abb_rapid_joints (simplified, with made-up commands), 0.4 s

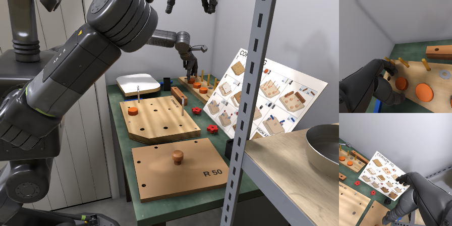R joints 141 18 -77 68 -90 106 -129, 492 -76 433, 0 0 -100, 100 0 0, 96, tips 15 -12 123, 21 106 124, 4 106 125, -13 107 122, -28 104 102. L joints 115 32 -120 55 78 -69 75, 700 374 67, 0 0 -100, -67 -75 0, 59, tips 15 -10 124, 24 -84 126, 6 -84 125, -10 -40 66, -22 -39 59. Torso joints 206. Base. Camera 219 -761 492, 27 84 -47, 95 -30 1
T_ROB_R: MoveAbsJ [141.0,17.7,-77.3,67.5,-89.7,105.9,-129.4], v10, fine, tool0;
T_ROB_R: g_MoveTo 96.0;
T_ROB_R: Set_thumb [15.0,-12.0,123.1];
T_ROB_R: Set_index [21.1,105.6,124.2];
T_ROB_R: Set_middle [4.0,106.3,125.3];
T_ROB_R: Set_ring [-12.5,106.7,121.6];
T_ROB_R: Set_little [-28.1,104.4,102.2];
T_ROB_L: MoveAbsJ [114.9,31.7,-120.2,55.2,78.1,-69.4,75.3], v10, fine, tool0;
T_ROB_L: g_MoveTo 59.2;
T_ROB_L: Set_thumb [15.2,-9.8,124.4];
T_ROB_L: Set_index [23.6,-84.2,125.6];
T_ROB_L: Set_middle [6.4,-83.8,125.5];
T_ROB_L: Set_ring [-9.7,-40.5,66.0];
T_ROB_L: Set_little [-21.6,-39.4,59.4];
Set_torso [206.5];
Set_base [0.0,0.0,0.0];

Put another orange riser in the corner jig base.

T_ROB_R: MoveAbsJ [140.9,17.8,-77.3,67.7,-89.7,105.9,-129.3], v10, fine, tool0;
T_ROB_L: MoveAbsJ [113.6,31.3,-122.2,55.3,78.4,-67.1,77.2], v60, fine, tool0;
T_ROB_L: g_MoveTo 45.9;
T_ROB_L: Set_thumb [15.3,-16.5,124.4];
T_ROB_L: Set_index [23.6,-77.2,125.6];
T_ROB_L: Set_middle [6.4,-75.8,125.5];
T_ROB_L: Set_little [-21.4,-39.4,59.5];
